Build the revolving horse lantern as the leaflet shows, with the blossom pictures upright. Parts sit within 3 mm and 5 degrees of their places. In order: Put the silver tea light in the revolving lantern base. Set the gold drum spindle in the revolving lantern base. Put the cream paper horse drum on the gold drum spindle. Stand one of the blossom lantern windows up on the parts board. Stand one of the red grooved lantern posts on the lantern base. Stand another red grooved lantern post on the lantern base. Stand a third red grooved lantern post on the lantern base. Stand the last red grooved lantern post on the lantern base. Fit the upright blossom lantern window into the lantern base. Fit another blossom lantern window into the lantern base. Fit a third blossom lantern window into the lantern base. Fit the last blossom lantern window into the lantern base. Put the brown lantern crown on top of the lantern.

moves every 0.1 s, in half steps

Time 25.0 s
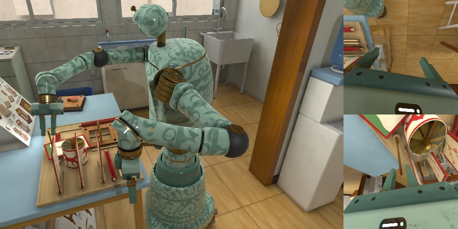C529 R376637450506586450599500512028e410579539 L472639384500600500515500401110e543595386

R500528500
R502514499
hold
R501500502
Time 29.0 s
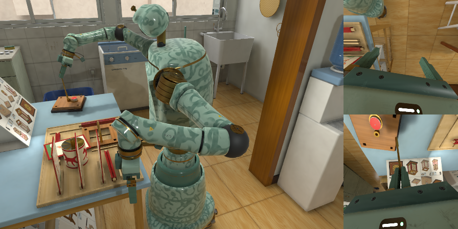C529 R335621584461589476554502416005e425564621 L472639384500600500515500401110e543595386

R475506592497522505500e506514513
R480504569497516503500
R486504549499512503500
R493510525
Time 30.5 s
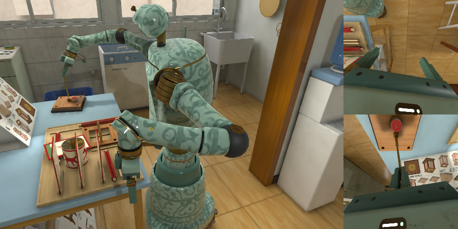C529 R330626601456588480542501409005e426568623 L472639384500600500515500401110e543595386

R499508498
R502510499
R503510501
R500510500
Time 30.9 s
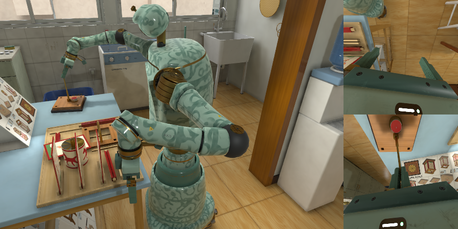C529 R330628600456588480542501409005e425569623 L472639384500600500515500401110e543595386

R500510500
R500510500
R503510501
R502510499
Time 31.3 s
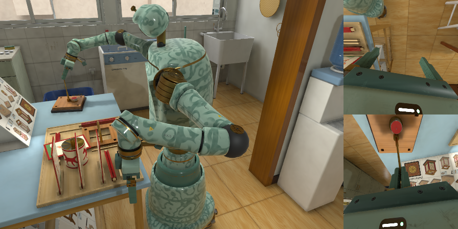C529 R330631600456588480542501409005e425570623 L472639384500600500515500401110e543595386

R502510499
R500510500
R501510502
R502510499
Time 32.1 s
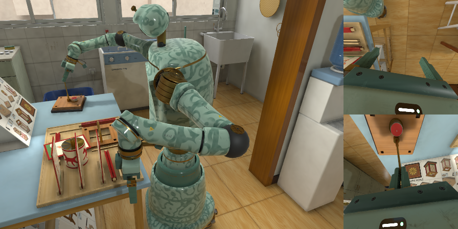C529 R330634600456587480542501409005e425572623 L472639384500600500515500401110e543595386

hold
R500500500
hold
hold
hold
R500498500
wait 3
R502500499500500500523
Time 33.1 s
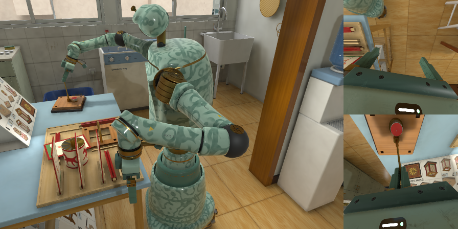C529 R329634600456588480542501409005e425572622 L472639384500600500515500401110e543595386

hold
hold
R501498502
hold
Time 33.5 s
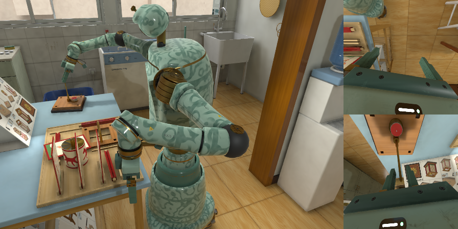C529 R330634600456588480542501409028e425572623 L472639384500600500515500401110e543595386

hold
hold
hold
hold
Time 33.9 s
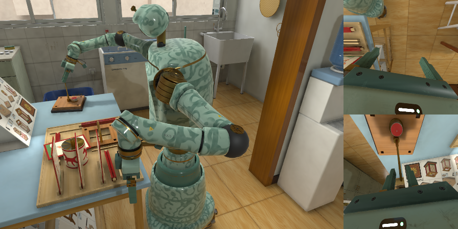C529 R330634600456588480542501409028e425572623 L472639384500600500515500401110e543595386

hold
hold
hold
hold
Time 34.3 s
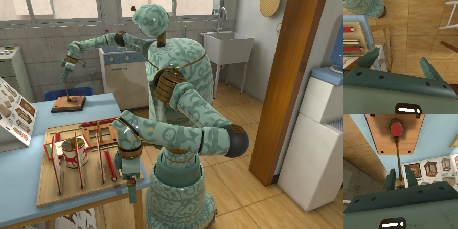C529 R330634600456588480542501409028e425572623 L472639384500600500515500401110e543595386

R502468499500500500510
R505438494
R515428468502492499500
R530440436508482498500
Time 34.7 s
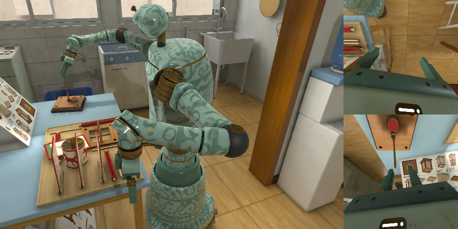C529 R332623596457588480546502411038e426567623 L472639384500600500515500401110e543595386

R541464405511472494500
R548486388513468494500
R550498381511466494500
R553500382511466494500e481472468
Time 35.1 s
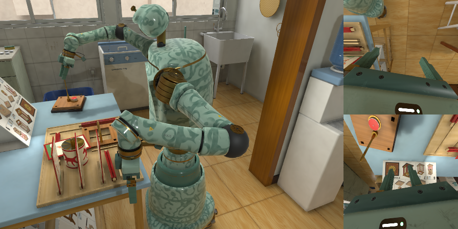C529 R342620573465591479565508424038e426561620 L472639384500600500515500401110e543595386

R553502382510466493500
R553502382508464493500
R552504381508464493500
R553506382506464494500
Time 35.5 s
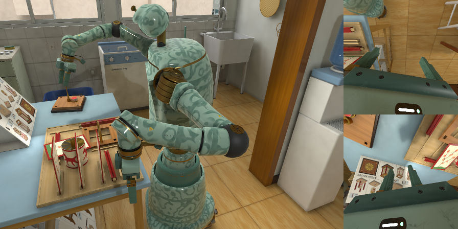C529 R353621549474594478582509444038e421556611 L472639384500600500515500401110e543594386

R553508382506464494500
R553510384507464496500e471488436
R553512382505466496500e471490429
R551514383503466495500e472496425
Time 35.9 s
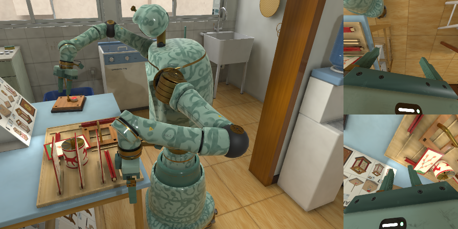C529 R365623524483596477594508467038e414554598 L472639384500600500515500401110e543595386

R552516385503464495500
R552518385503464495500
R552518385501464496500
R550520386501464496500
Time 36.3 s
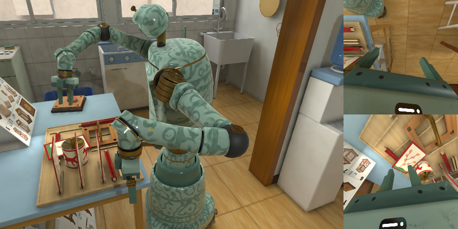C529 R376627500493597476600505493038e409556580 L472639384500600500515500401110e543595386

R550522386499466496500
R550524386499466496500
R552524385497464497500
R550526387497466497500
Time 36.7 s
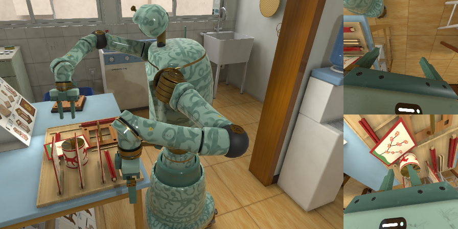C529 R387633475503597475598502518038e407561559 L472639384500600500515500401110e543595386

R544524400497470497500
R536520415497474497500
R527514435496480499500
R519510454496486499500
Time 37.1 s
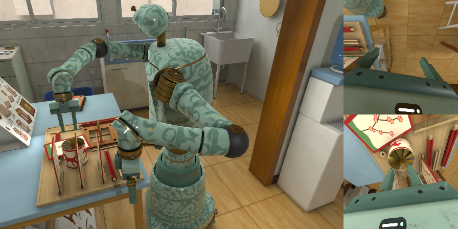C529 R395637459509596475594500535038e410568542 L472639384500600500515500401110e543595386

R507508477
R502508493
hold
R499502503501500502500
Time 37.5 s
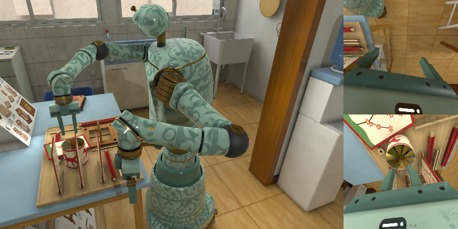C529 R395638457510596474593500537038e411570540 L472639384500600500515500401110e543595386

hold
R500500500
hold
R501500502
hold
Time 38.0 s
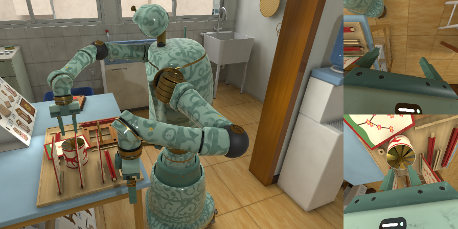C529 R395638457510596474593501537038e411570539 L472639384500600500515500401110e543595386

hold
R504504499499500498500
R508512498
R508520498
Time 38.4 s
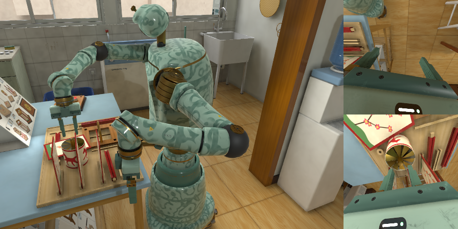C529 R396640457510596474593500537038e411571539 L472639384500600500515500401110e543595386

R504526501
R501532502
R501536502
R500532500
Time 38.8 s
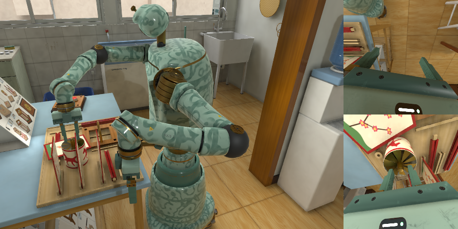C529 R396647457511596474593500537038e411575539 L472639384500600500515500401110e543595386

R502526499
R500514500
hold
hold
hold
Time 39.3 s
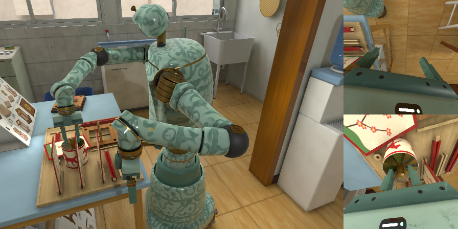C529 R396650457510596474593500537038e411577538 L472639384500600500515500401110e543595386

R503500501500500500462
hold
hold
R500498500
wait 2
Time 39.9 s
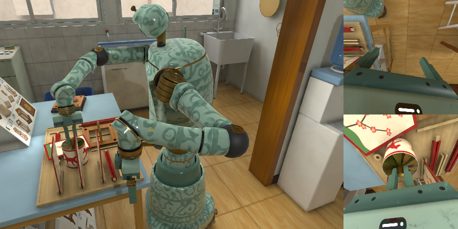C529 R396650457510596474593500537017e411577538 L472639384500600500515500401110e543595386

hold
R500482500
R500464500
R501444502
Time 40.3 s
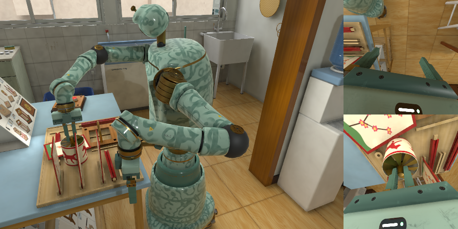C529 R396645457510596474593500537017e411575539 L472639384500600500515500401110e543595386

R503426501
R502402499
R500384500
R500376500
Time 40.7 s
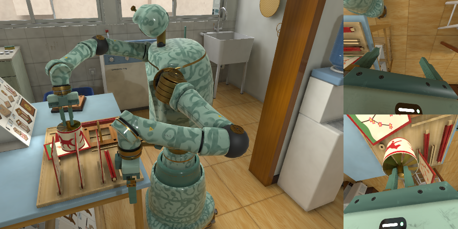C529 R396624457510596474593500537017e412564540 L472639384500600500515500401110e543595386

R500374500
R499374504
R494380514500504500500
R479414553502516499500
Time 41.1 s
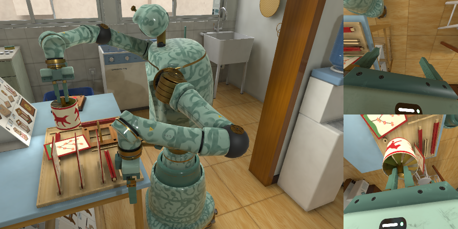C529 R395599459510596474594500535017e417551540 L472639384500600500515500401110e543595386

R463450589506526498500
R452472614506532498500
R450482619506534498500
R450486619506536500500
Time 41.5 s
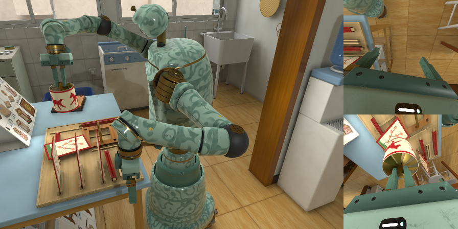C529 R385593482504597476599499512017e415544558 L472639384500600500515500401110e543595386

R450486619506536500500
R450488619506536500500
R450490619504536499500
R450494619504536499500
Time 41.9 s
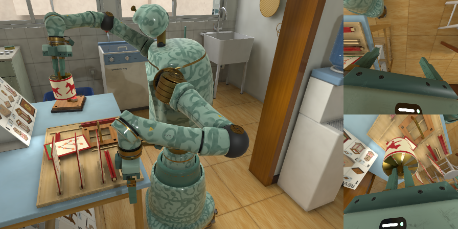C529 R374590506498598478599498486017e416541576 L472639384500600500515500401110e543595386

R448494621504536501500
R450496619504534501500e518494563
R450498619503536501500
R450500619503536501500
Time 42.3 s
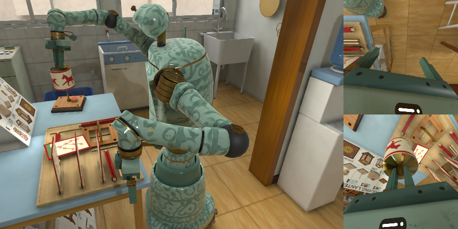C529 R363589530493598481592499461017e419541591 L472639384500600500515500401110e543594386

R450502619503536501500
R448502619501536504500
R450504619501536504500
R450506619501536502500
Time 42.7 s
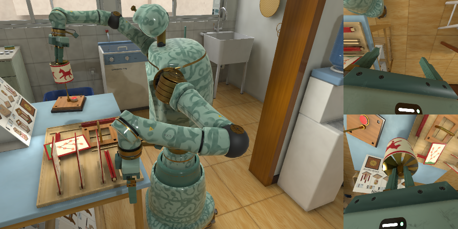C529 R352589555486598484579501439017e421543601 L472639384500600500515500401110e543595386

R449508617499534503500
R449510617499534504500
R449510617499536504500
R449514617497536505500
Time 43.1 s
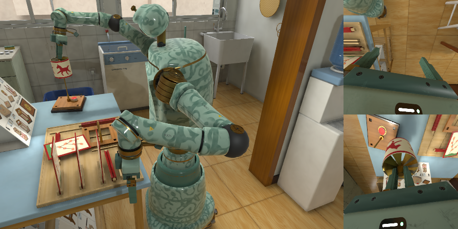C529 R341591580481597486561501421017e421547606 L472639384500600500515500401110e543594386

R450518614497534505500
R454536607497532505500
R461554590499528503500
R476574556499516503500
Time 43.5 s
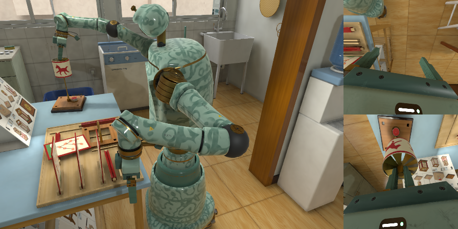C529 R332600600476596488543500410017e418555606 L472639384500600500515500401110e543594386

R490580520501506502500
R498570501
R501552497
R501536497
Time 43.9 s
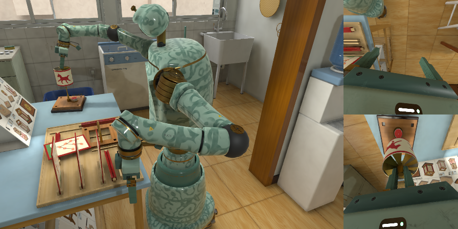C529 R331614601475596489542500409017e417562610 L472639384500600500515500401110e543594386

R502524499
R502514499
R502506499
hold
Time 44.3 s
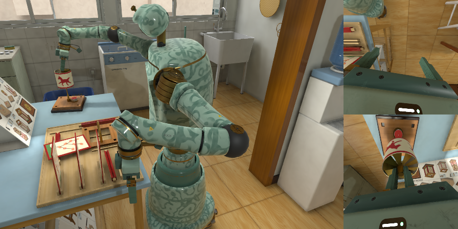C529 R331617601475596489542500409017e418564611 L472639384500600500515500401110e543594386

R500500500
R500500500
hold
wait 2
R503500501
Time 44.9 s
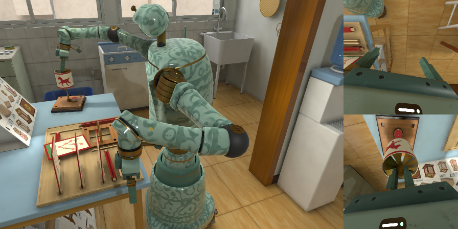C529 R331617601475596489542500409017e418564611 L472639384500600500515500401110e543594386

R504502501
R505504503
R503506503
R503508501
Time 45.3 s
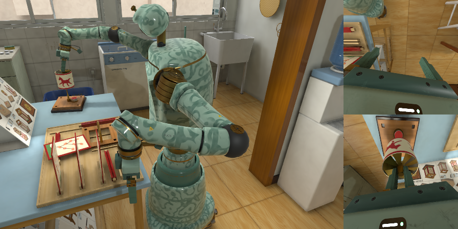C529 R332618601475596489542500409017e418564612 L472639384500600500515500401110e543594386

R502510499
R502510499
R500510500
R500510500
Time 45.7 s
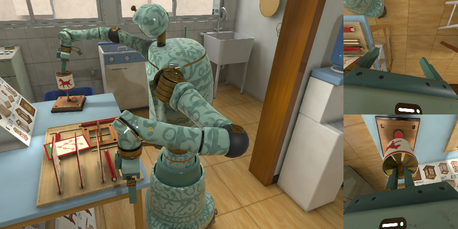C529 R332621601475596489542500409017e418565612 L472639384500600500515500401110e543594386

R500510500
R502510499
R502510499
R500510500
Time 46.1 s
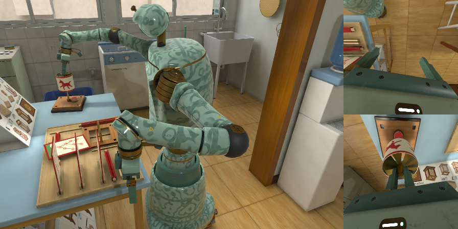C529 R332623601475596489542500409017e418566612 L472639384500600500515500401110e543594386

R501510502
R500510500
R502510499
R502506499
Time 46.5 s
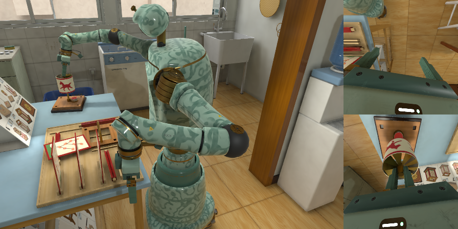C529 R332625601475596489542500409017e418567612 L472639384500600500515500401110e543594386

hold
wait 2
R500502500
R500504500
hold
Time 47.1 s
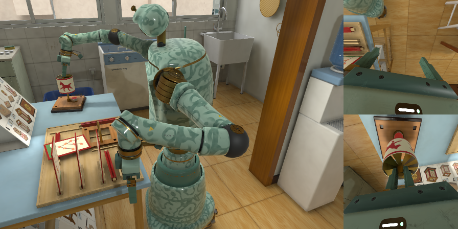C529 R332626601475596489542500409017e418568613 L472639384500600500515500401110e543594386

hold
R501502502500500500521
hold
hold
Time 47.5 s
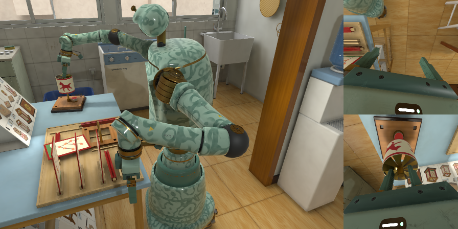C529 R331626601475596489542500409038e418568613 L472639384500600500515500401110e543594386

hold
hold
hold
hold
